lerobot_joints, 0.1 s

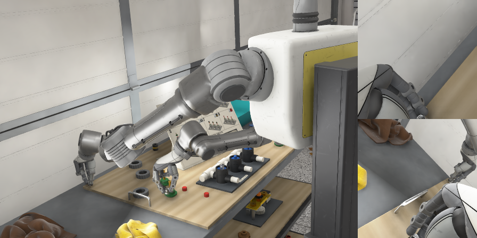R joints 41 1 -75 90 12 -68 47, 476 234 65, 0 0 -100, 69 72 0, 10, tips 16 35 134, 26 60 135, 6 62 135, -11 43 66. L joints 42 38 -45 54 40 -42 31, 792 419 33, 0 0 -100, -100 -9 0, 10, tips 16 -34 134, 26 -61 135, 7 -60 135, -11 -44 65. Torso joints 839. Base. Camera -700 833 741, 83 -47 -30, -52 -85 -7
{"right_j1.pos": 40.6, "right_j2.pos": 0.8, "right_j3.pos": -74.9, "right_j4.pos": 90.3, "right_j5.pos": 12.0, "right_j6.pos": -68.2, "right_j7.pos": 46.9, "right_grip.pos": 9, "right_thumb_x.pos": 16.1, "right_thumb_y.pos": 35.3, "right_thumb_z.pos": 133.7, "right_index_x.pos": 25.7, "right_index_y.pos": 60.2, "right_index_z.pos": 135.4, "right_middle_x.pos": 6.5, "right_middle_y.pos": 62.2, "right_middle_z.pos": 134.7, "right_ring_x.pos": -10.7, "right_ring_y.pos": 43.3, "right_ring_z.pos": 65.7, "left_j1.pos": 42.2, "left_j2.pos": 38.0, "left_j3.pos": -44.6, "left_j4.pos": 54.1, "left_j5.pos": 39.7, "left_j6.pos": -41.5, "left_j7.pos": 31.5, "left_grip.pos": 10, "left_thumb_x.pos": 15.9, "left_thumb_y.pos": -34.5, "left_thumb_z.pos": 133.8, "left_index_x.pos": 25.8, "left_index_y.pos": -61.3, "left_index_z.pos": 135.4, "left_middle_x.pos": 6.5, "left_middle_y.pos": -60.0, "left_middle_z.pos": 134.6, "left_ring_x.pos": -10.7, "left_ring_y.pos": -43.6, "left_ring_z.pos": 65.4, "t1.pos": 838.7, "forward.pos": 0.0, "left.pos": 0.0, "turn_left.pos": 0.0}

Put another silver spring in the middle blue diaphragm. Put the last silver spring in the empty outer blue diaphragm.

{"right_j1.pos": 40.9, "right_j2.pos": 3.0, "right_j3.pos": -73.3, "right_j4.pos": 95.8, "right_j5.pos": 12.7, "right_j6.pos": -72.4, "right_j7.pos": 46.9, "right_grip.pos": 0, "right_thumb_x.pos": 16.1, "right_thumb_y.pos": 44.3, "right_thumb_z.pos": 130.7, "right_index_x.pos": 24.7, "right_index_y.pos": 55.3, "right_index_z.pos": 134.2, "right_middle_x.pos": 6.5, "right_middle_y.pos": 57.2, "right_middle_z.pos": 132.7, "right_ring_x.pos": -10.7, "right_ring_y.pos": 44.3, "right_ring_z.pos": 62.7, "left_j1.pos": 41.3, "left_j2.pos": 39.0, "left_j3.pos": -44.2, "left_j4.pos": 57.2, "left_j5.pos": 38.8, "left_j6.pos": -42.5, "left_j7.pos": 32.5, "left_grip.pos": 0, "left_thumb_x.pos": 15.9, "left_thumb_y.pos": -41.7, "left_thumb_z.pos": 132.1, "left_index_x.pos": 24.8, "left_index_y.pos": -56.9, "left_index_z.pos": 133.9, "left_middle_x.pos": 6.5, "left_middle_y.pos": -56.9, "left_middle_z.pos": 133.6, "left_ring_x.pos": -10.6, "left_ring_y.pos": -44.6, "left_ring_z.pos": 62.4, "t1.pos": 838.7, "forward.pos": 0.0, "left.pos": 0.1, "turn_left.pos": 0.0}
